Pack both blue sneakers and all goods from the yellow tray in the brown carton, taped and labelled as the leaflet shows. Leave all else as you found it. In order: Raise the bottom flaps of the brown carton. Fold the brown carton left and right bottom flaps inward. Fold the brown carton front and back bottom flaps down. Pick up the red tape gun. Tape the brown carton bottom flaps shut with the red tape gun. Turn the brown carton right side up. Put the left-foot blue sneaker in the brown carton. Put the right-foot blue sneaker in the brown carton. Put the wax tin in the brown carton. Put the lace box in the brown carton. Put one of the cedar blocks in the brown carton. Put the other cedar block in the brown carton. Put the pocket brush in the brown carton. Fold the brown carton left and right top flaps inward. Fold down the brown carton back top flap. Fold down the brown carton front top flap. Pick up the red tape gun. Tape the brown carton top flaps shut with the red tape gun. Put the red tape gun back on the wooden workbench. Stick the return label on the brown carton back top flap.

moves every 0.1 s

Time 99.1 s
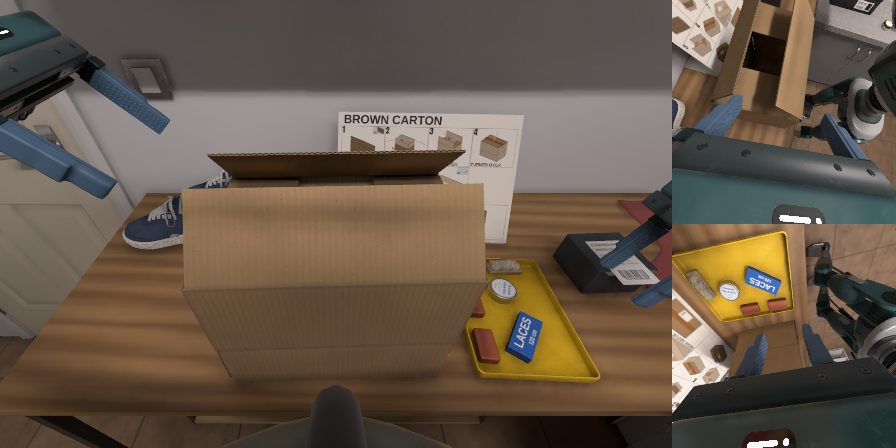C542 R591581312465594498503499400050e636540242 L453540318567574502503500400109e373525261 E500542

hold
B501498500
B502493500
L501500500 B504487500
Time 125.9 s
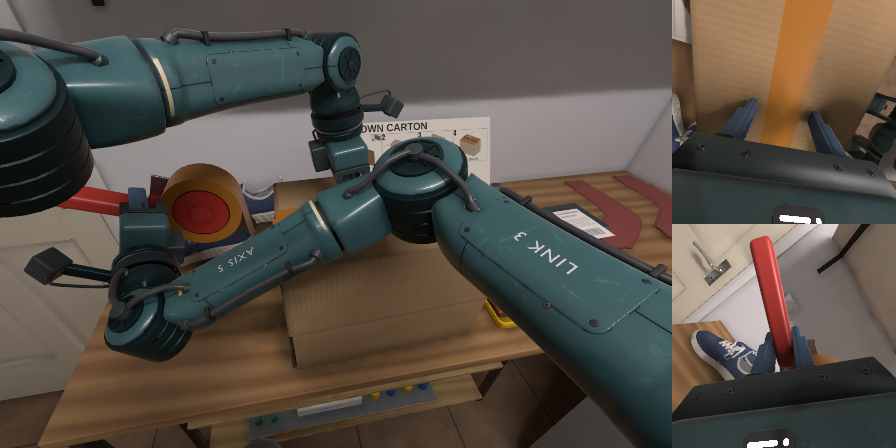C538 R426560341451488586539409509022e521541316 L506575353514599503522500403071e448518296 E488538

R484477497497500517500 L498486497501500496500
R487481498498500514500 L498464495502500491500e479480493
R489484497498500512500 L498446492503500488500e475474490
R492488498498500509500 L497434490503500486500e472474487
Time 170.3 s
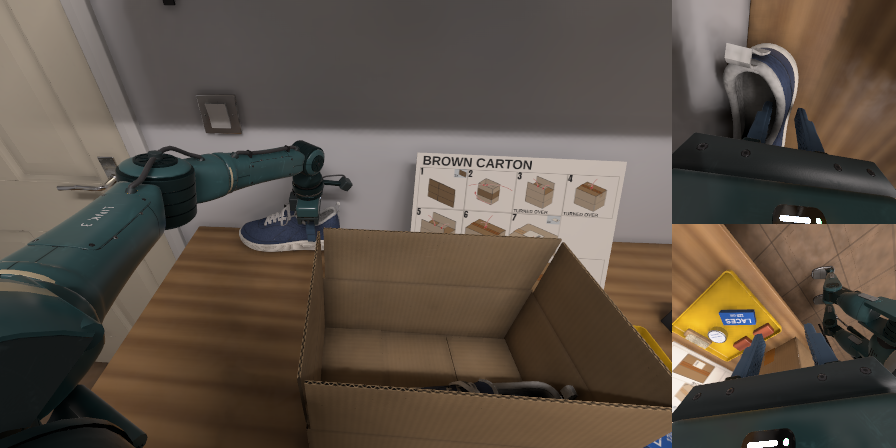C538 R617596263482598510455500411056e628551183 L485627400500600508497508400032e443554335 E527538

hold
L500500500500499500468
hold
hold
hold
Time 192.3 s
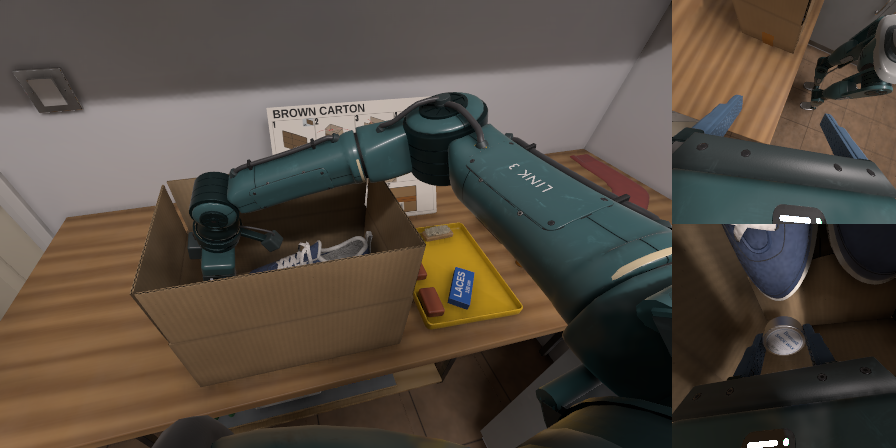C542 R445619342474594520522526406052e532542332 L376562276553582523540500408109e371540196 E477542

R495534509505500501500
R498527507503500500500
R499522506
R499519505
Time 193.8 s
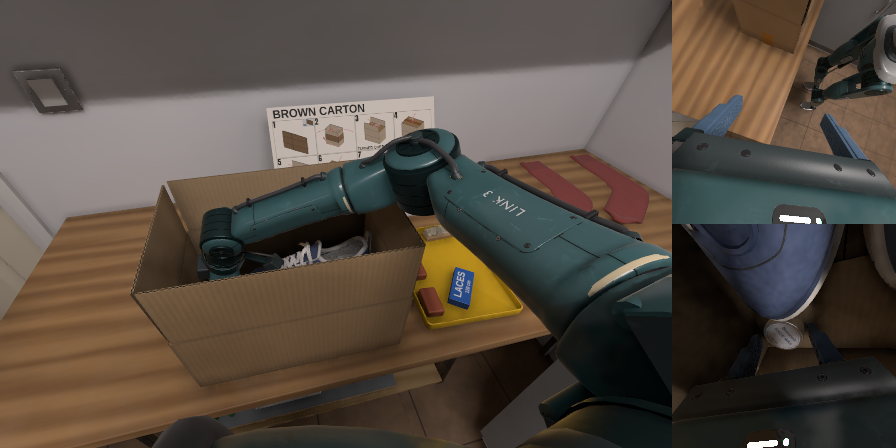C542 R443632345473594523522529407064e527551330 L376562276553582523540500408109e371540196 E477542

R501497500e500495501
R503481496499500500500e504484503
R505461493498500500500
R509447488494500499500
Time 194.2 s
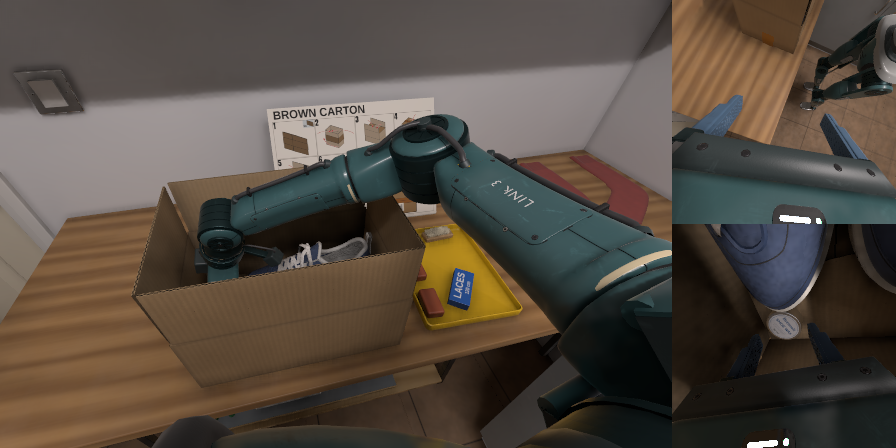C542 R444625344473594522522528407064e530546331 L376563276553582523540500408109e371540196 E477542

R513442485490500498500
R514437484486500497500e519469503
R518436484484499496500
R527439487486499497500
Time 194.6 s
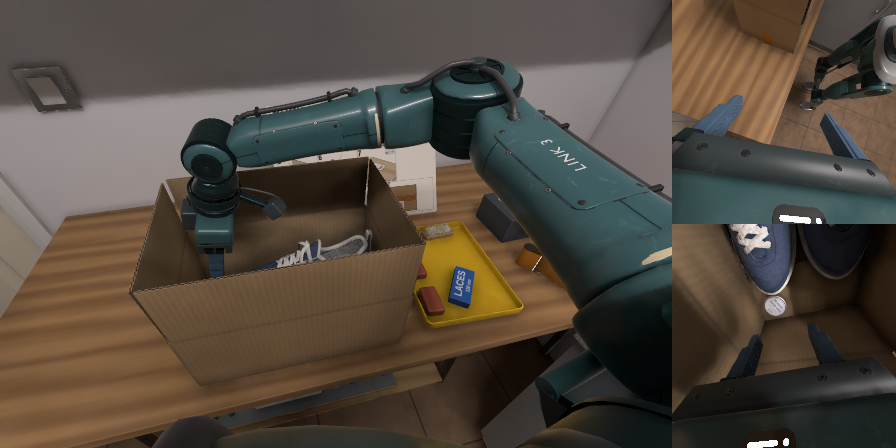C542 R450597338477597505522510403064e538532333 L376561276553582523540500408109e371540196 E477542

R538444493490500498500
R550453500494500499500e546480500
R557461505e554481496
R561466508
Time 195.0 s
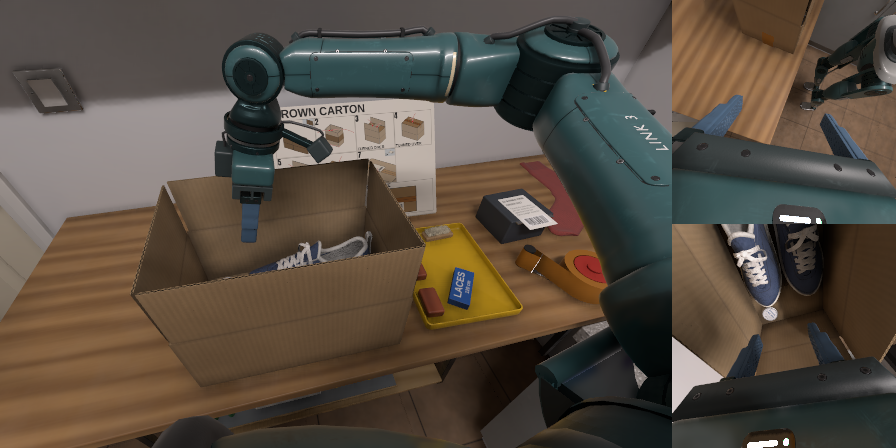C542 R470578337479598496522501403064e557525333 L376562276553582523540500408109e371540196 E477542

R563471509
R564476510
R566483512e555503481
R568492513e554507477
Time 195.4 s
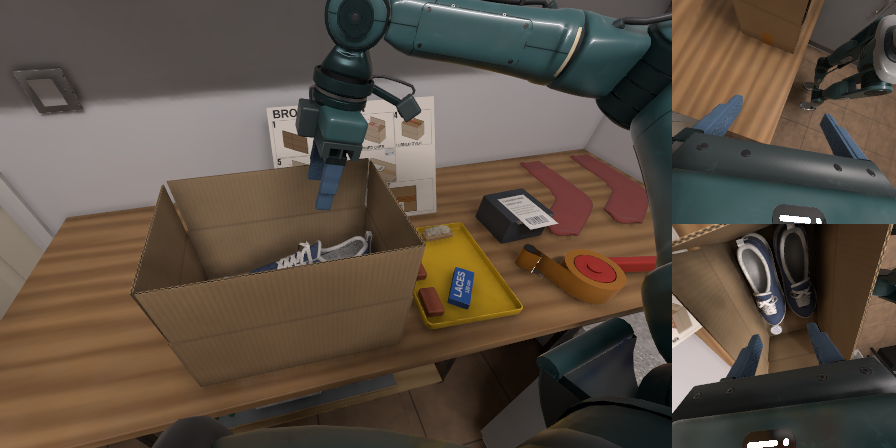C542 R497567342479598496522501403064e582524327 L376562276553582523540500408109e371540196 E477542

R569499514e551511474
R569505515500499499500e548514471
R568509515500498499500
R566518513500494499500
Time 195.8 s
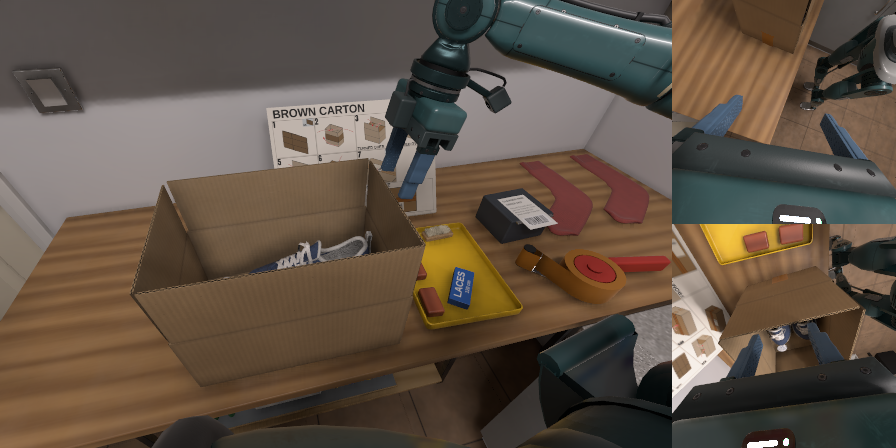C542 R526568348479598495524500403064e603530315 L376562276553582523540500408109e371540196 E477542

R562527511500488500500
R553538509500481500500
R543546505501476499500
R534549503501473499500
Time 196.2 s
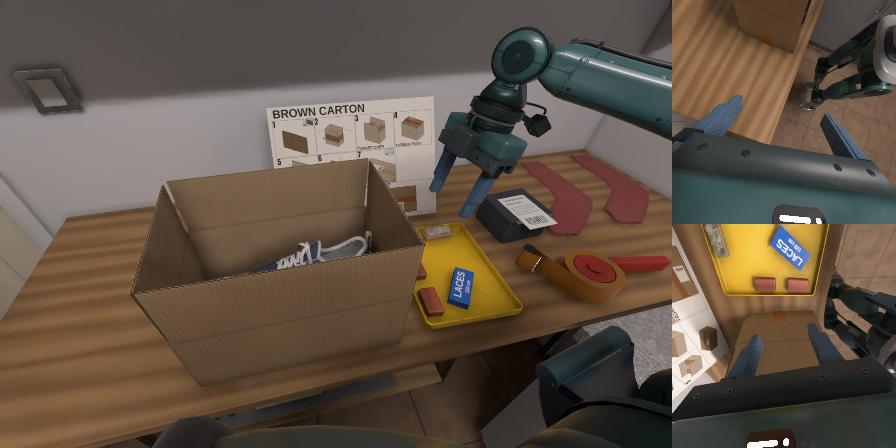C542 R549583352481598490548500412064e613537305 L376562276553582523540500408109e371540196 E477542

R529549501501472499500
R528549501501472500500
R527548501501472500500
R527548501501472500500
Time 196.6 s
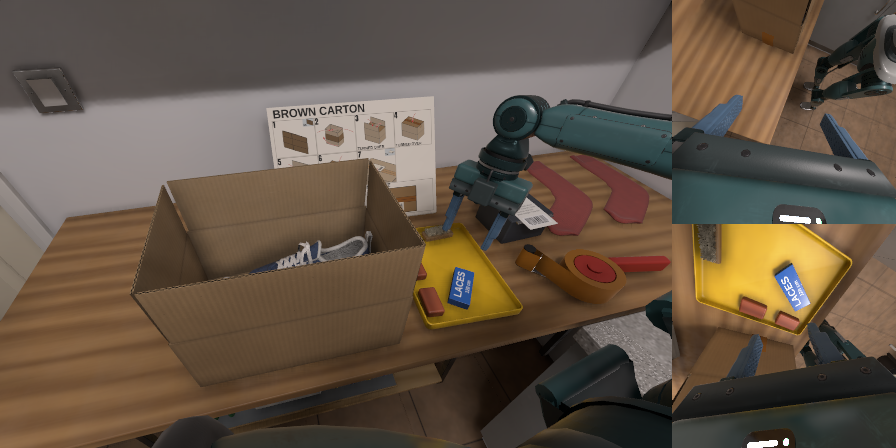C542 R561604353487598483579500439064e615541302 L376562276553582523540500408109e371540196 E477542

R526545501501474499500
R516528501501484499500
R505509501501494500500
R500500500e500497501
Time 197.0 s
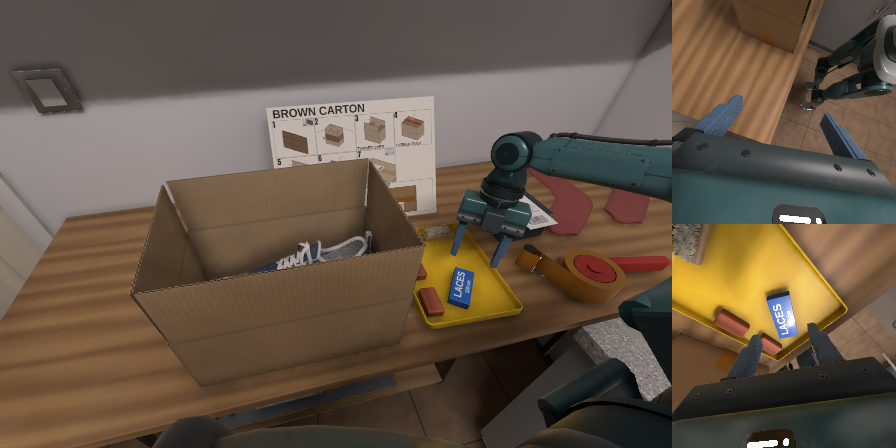C542 R568617353492598481592500461064e614543303 L376562276553582523540500408109e371540196 E477542

R500499500500500500500
hold
R499503499
R496516495
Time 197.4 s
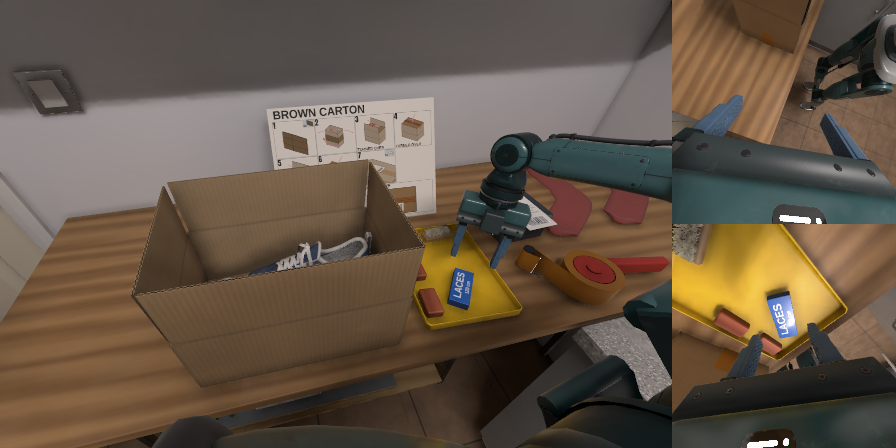C542 R568617353492598481592500461064e614543303 L376563276553582523540500408109e371540196 E477542

R493530491
R493534490
R495531491
R496527493
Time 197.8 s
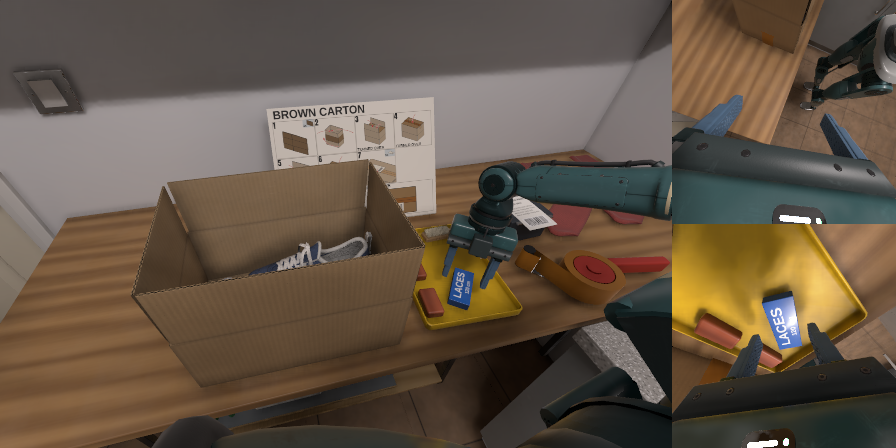C542 R565630349492598481592500461064e613545305 L376562276553582523540500408109e371540196 E477542

R498522495
R499513498
hold
R500500500
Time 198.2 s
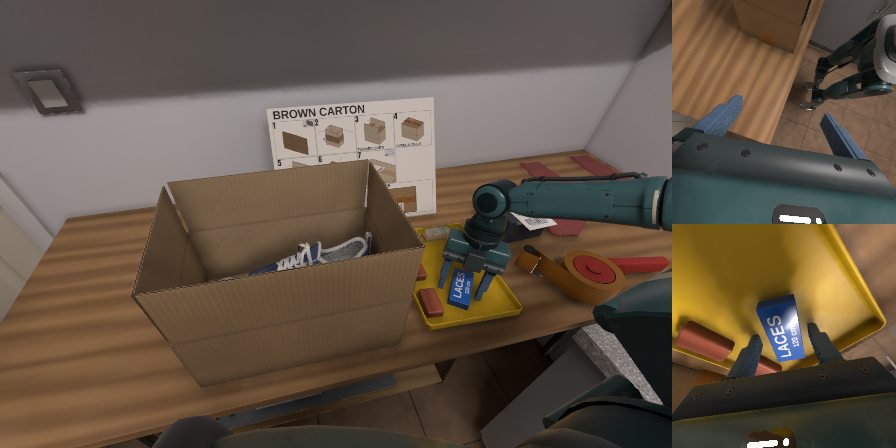C542 R565637348491598481592500461064e612547306 L376562276553582523540500408109e371540196 E477542

R500500500500500500460
R500500500500500500460
R500500500500500500460
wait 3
R500500500500500500460
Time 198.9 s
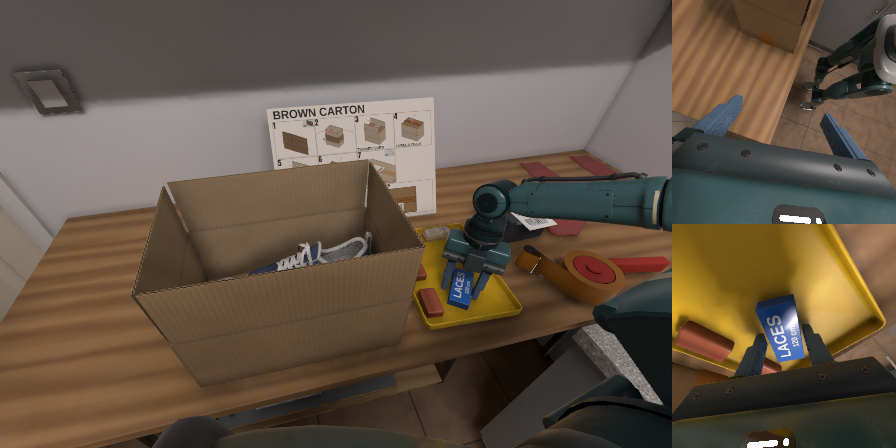C542 R565637348491598481592500461046e612547306 L376562276553582523540500408109e371540196 E477542

R500500500500500500460
R500500500500500500490
R500500500500500500490
R500500500500500500490
R500500500500500500490
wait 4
Re499495503
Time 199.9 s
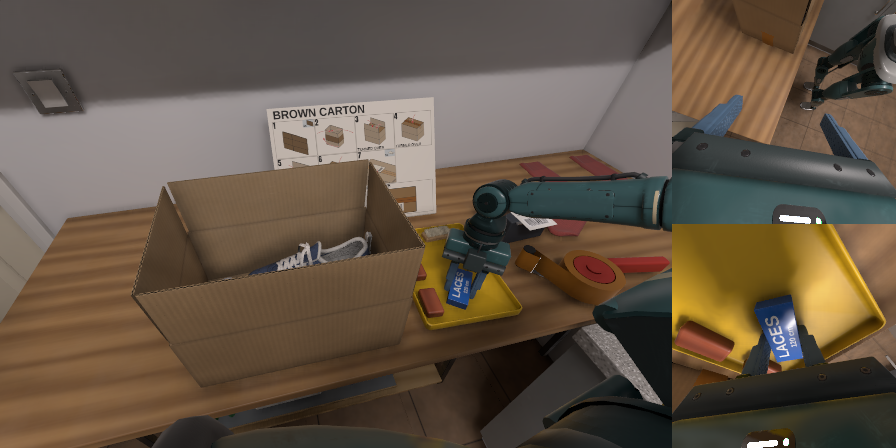C542 R565637348491598481592500461038e612547306 L376562276553582523540500408109e371540196 E477542

hold
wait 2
R500500500
hold
hold
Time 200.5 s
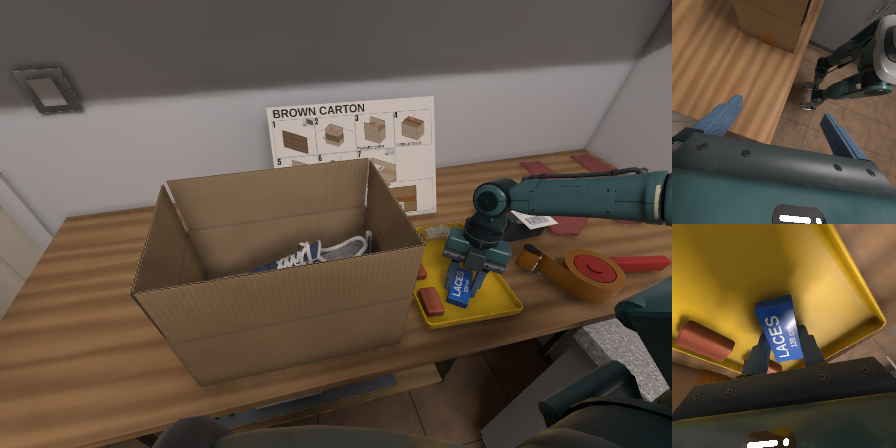C542 R565636348492598481592500461038e611545307 L376562276553582523540500408109e371540196 E477542

R501481503500501500500
R500462506500503500500
R494449506500509500500
R486446505499517500500
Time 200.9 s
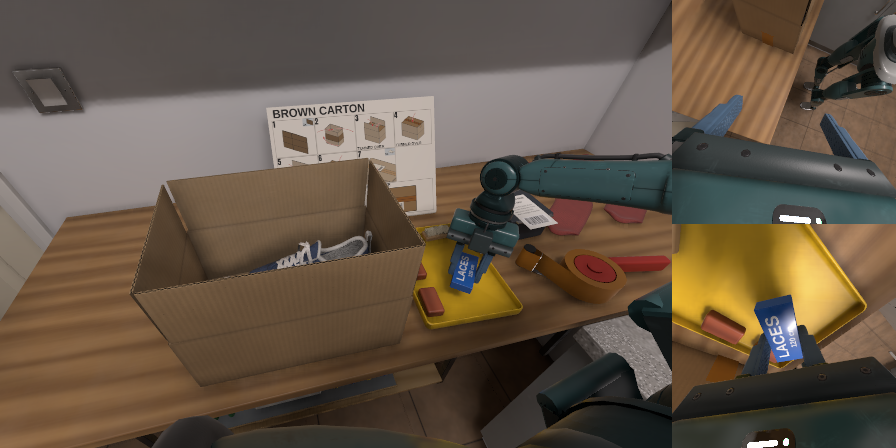C542 R564622350490598482589500455038e614543304 L376562276553582523540500408109e371540196 E477542

R480445503499522500500
R477446502499525500500
R476446502499527500500e499490501
R476446502499527500500e496488503
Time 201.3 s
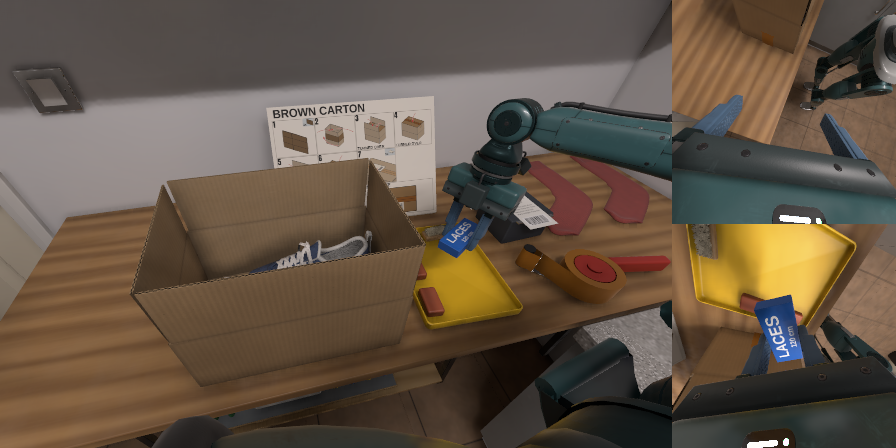C542 R555599351485598486567500426038e615540303 L376562276553582523540500408109e371540196 E477542

R474446502499527501500e494488507
R471447501499526500500e491489511
R463451498499523500500e485485517
R453458495499520500500e479482522
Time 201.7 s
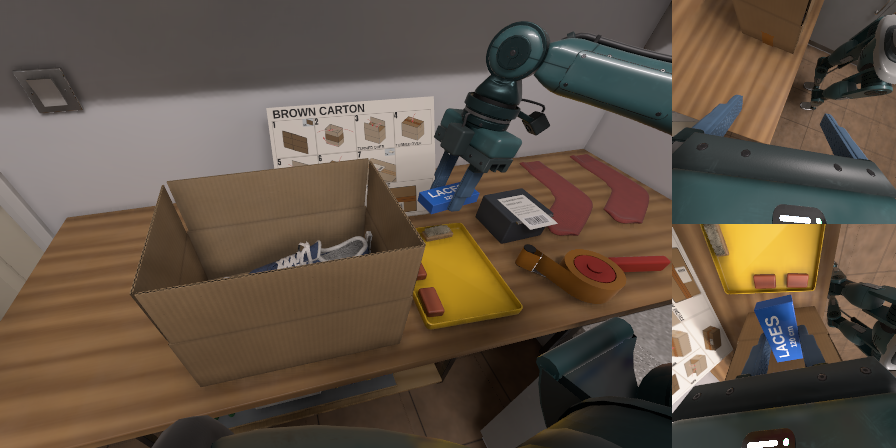C542 R542576351481598493535500406038e611534307 L376562276553582523540500408109e371540196 E477542

R444469492499513500500e472480526
R438481488499507500500e466480528
R436489487e461482528
R435494486e457485527
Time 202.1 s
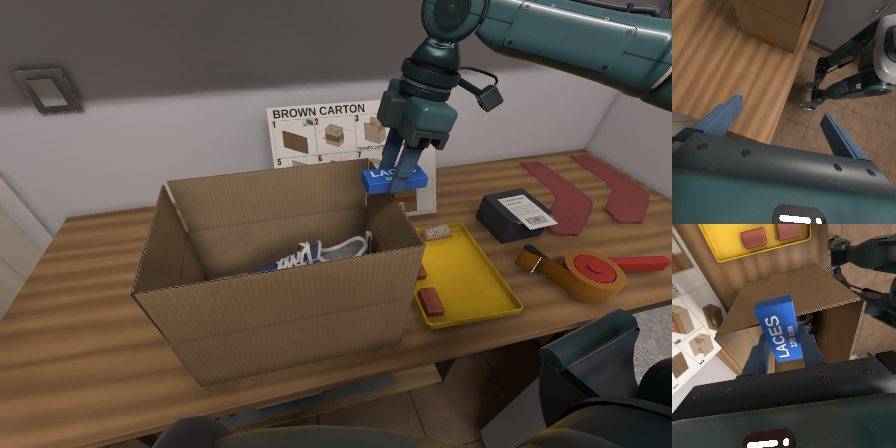C542 R516567346481598495523500403038e596525319 L376562276553582523540500408109e371540196 E477542

R435500486e452486525
R435506486e450489522
R436514487e448494519
R438521487e447499516
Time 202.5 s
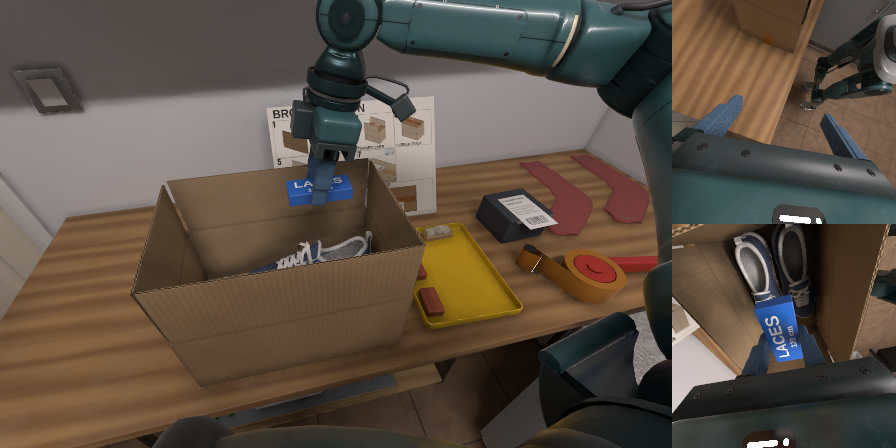C542 R489569340480598495523500403038e574520329 L376562276553582523540500408109e371540196 E477542

R440527487e447504513
R443532488e447509510
R446536489e448514507
R450541490e450519504
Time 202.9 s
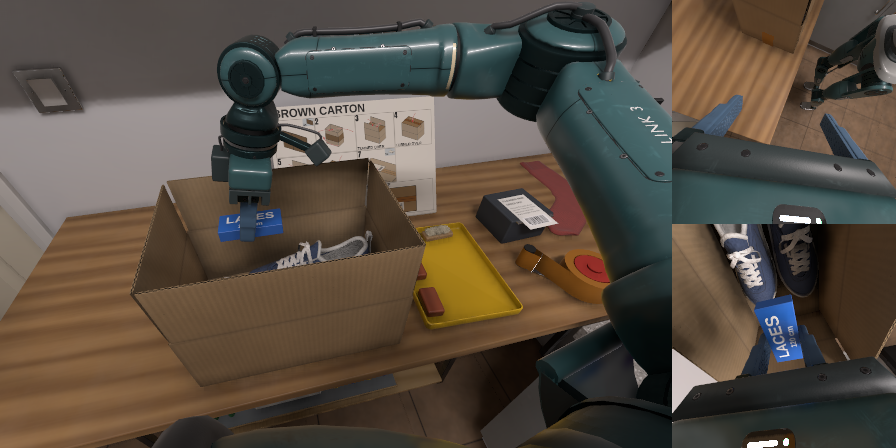C542 R464582334480598495523500403038e551524333 L376562276553582523540500408109e371540196 E477542

R462551493e460525502
R475560496e472530501
R487566498e483533501
R494566499e487533500 Le500500500
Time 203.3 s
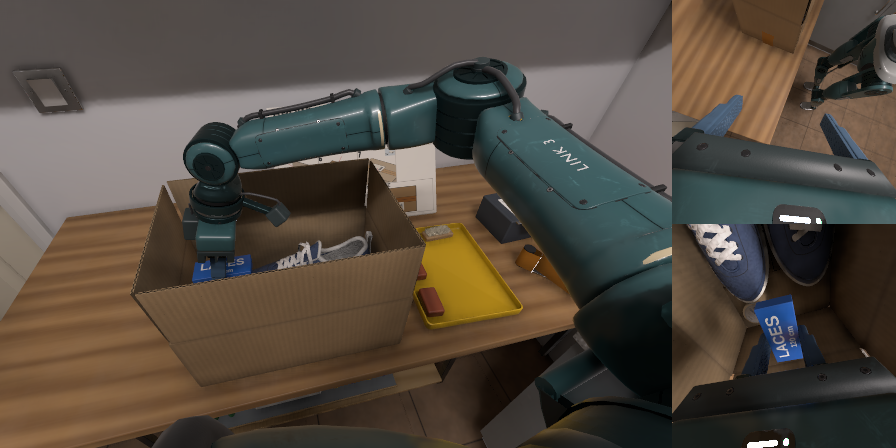C542 R452606330480598495523500403038e537536333 L376562276553582523540500408109e371540196 E477542

R498559500e490530498 Le500503500
R499550501
R499536500
R499528500
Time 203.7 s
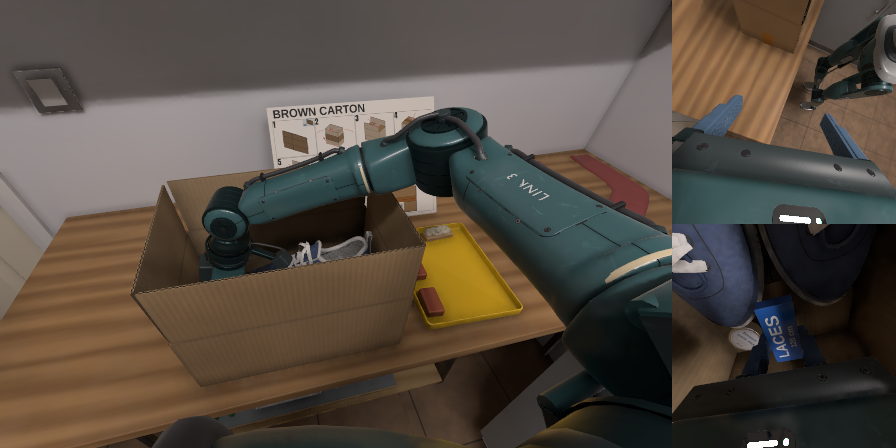C542 R451627330479598495523500403038e533547332 L376562276553582523540500408109e371540196 E477542

R499523501501501500500
R499520500
R500515501
hold
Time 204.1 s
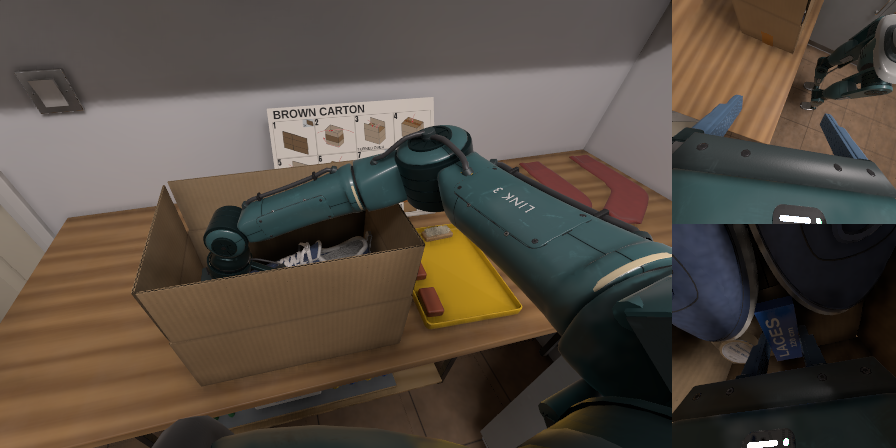C542 R449633330480598496522501402038e531551332 L376562276553582523540500408109e371540196 E477542

hold
hold
R501501501500500499513
hold
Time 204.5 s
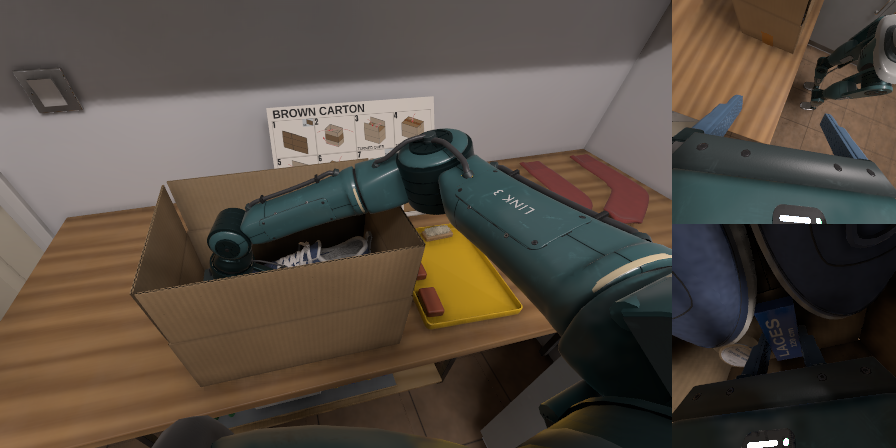C542 R450634330479598495523500403039e531552331 L376562276553582523540500408109e371540196 E477542

R501501501
hold
hold
hold
R500496500
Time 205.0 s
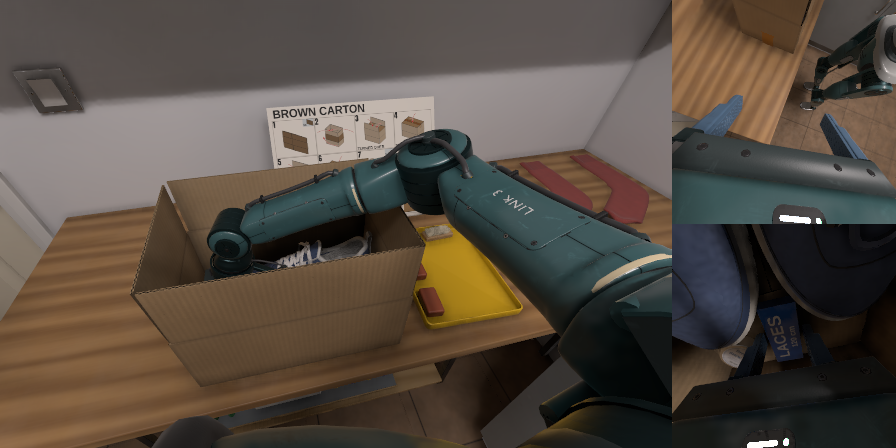C542 R450635330480598495523500403051e531552331 L376562276553582523540500408109e371540196 E477542

R502480500e504486503
R503461501e510476505
R503446502e512469505 Le500499500
R504439501e512466503
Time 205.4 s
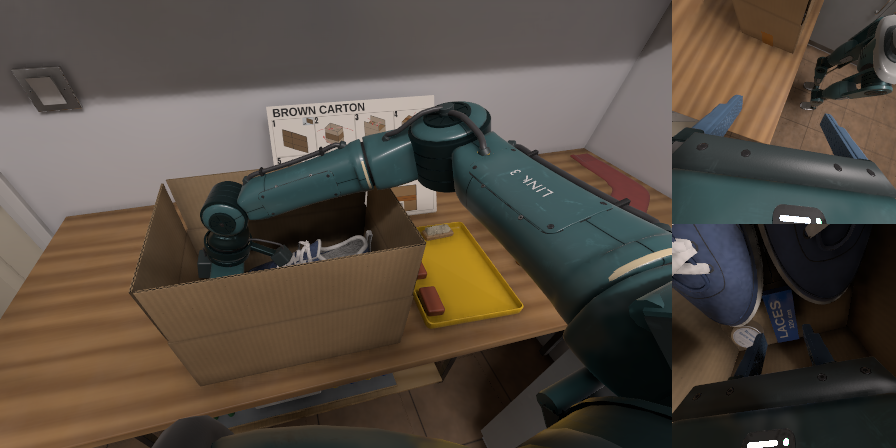C542 R451620330480598496523500403051e535543333 L376561276553582523540500408109e371540196 E477542

R504435501e512463501
R507435501e514468500
R517437504e523468499
R530442507
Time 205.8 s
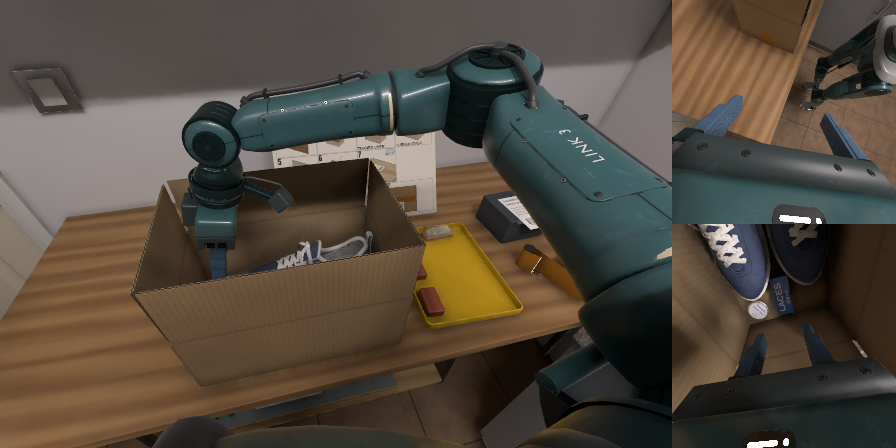C542 R455592332480598496522500403051e542528333 L376562276553582523540500408109e371540196 E477542

R543452510
R553461512
R558467513e556489493
R559470513e556492489
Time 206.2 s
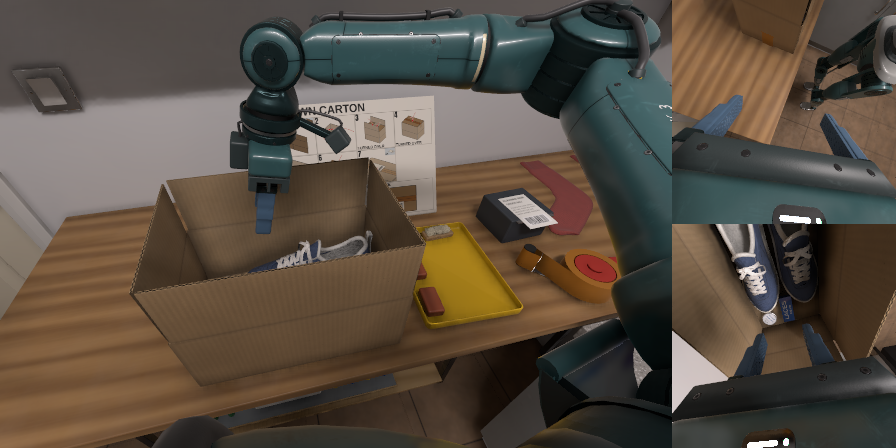C542 R476574337480598496522500402051e563521331 L376562276553582523540500408109e371540196 E477542

R561476514500499500500e556498485
R564484514e557504481
R566491515499500500500e555508478
R567498515
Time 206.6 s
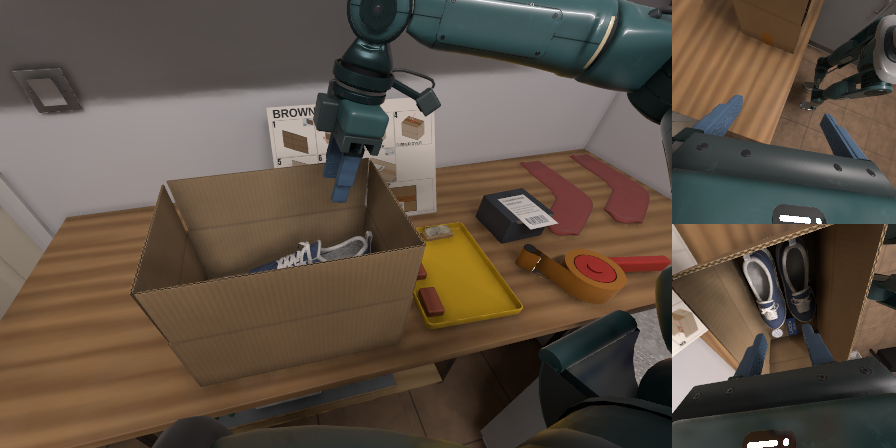C542 R503566343479598496523501403051e587522324 L376562276553582523540500408109e371540196 E477542

R568505515
R566510515500500499503
R563519517
R557530518500500499510
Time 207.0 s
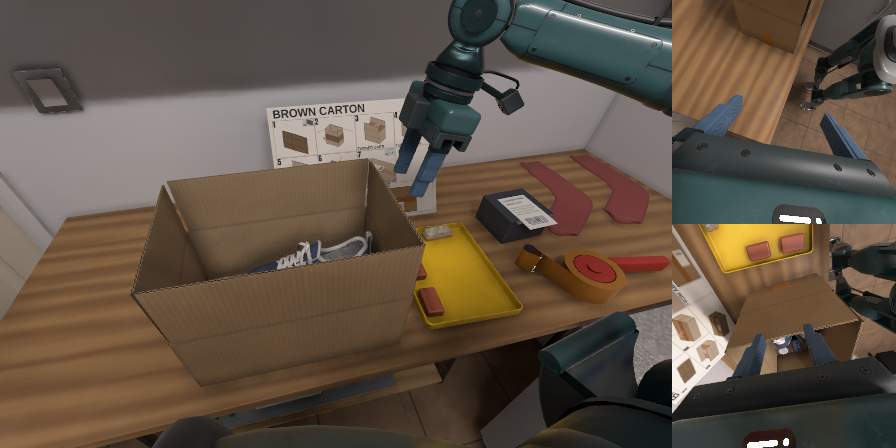C542 R530570350479598495523500403054e605530313 L376562276553582523540500408109e371540196 E477542

R542545518500501499500
R527557517500502500509e510513490
R515564516500502500500e503511498
R509565516501502499509e497510504
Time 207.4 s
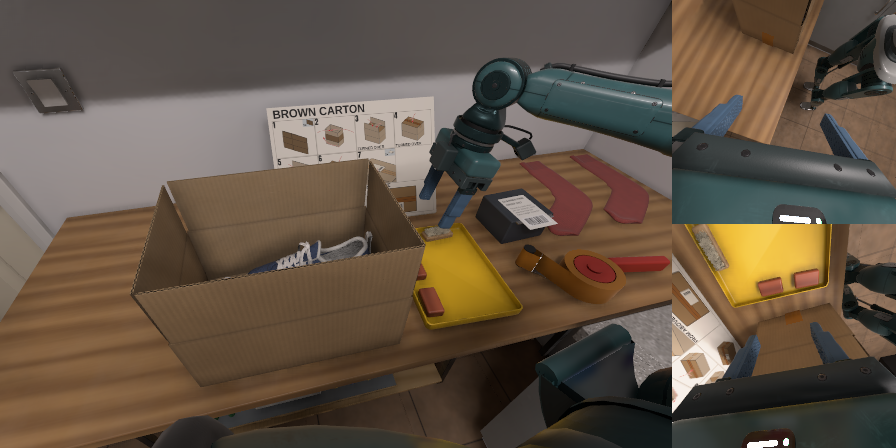C542 R544592357479598495521499402071e611537308 L376562276553582523540500408109e371540196 E477542

R506566516501502499500e492511510
R505562515e490510511
R504540509501501500500e493507508
R501514503e498503503
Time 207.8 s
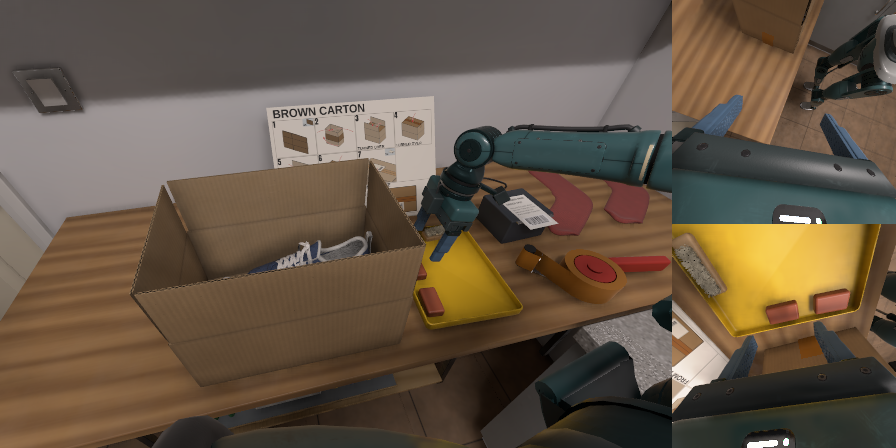C542 R546616362480598496519500402080e607541311 L376562276553582523540500408109e371540196 E477542

Re500501500
hold
hold
hold
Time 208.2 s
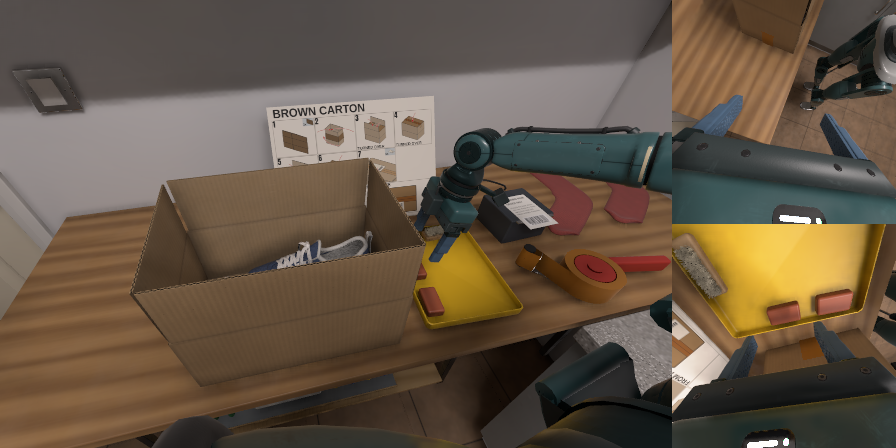C542 R546616362479598496519500402080e607541311 L376562276553582523540500408109e371540196 E477542

R497516500500498500500
R494532501500495500500
R493536501500495500500
R494531501500496500500
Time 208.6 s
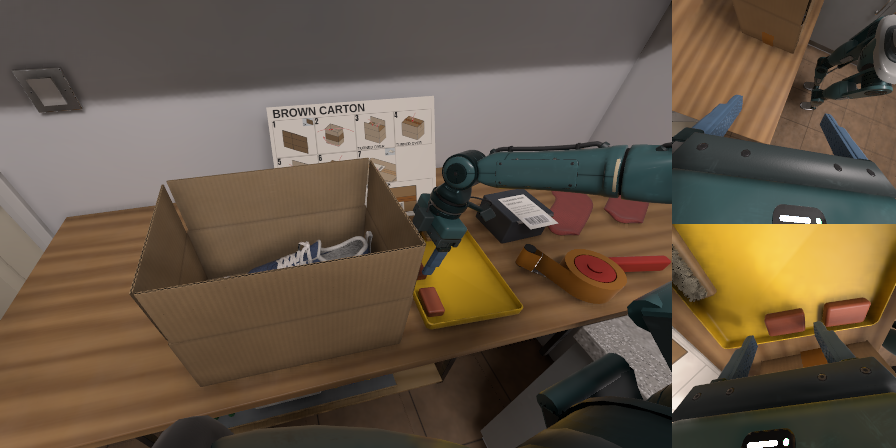C542 R544628363480598495525500403080e604544315 L376562276553582523540500408109e371540196 E477542

R495526500
R495522500
R497513500
hold
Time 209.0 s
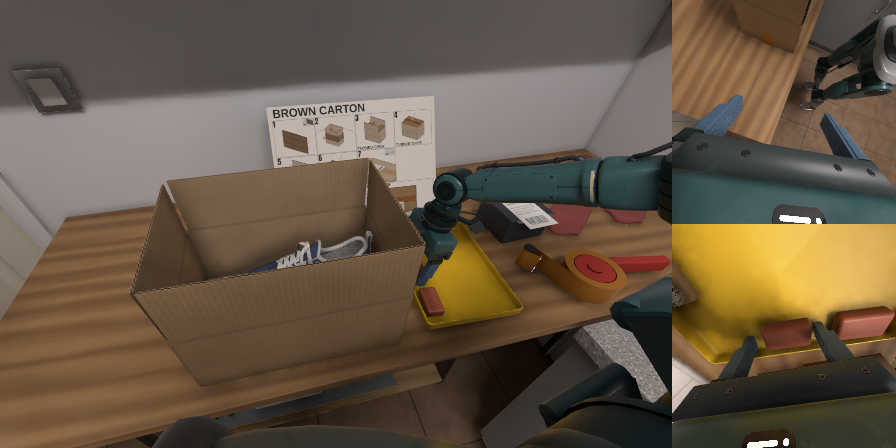C542 R542636362480598494526500403080e600547317 L376562276553582523540500408109e371540196 E477542

hold
R500500500500500500460
R500500500500500500460
R500500500500500500460
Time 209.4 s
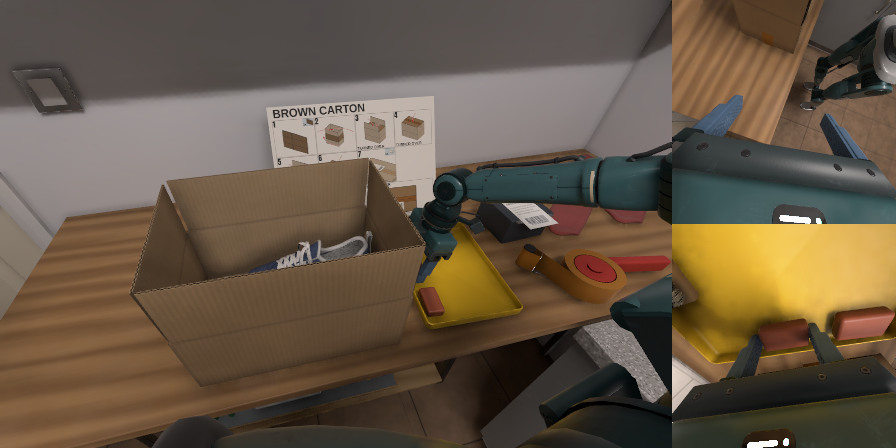C542 R542636362480598494526500403061e600547317 L376562276553582523540500408109e371540196 E477542

R500500500500500500460
R500500500500500500490
R500500500500500500490
R500500500500500500490
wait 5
R500500499
hold
hold
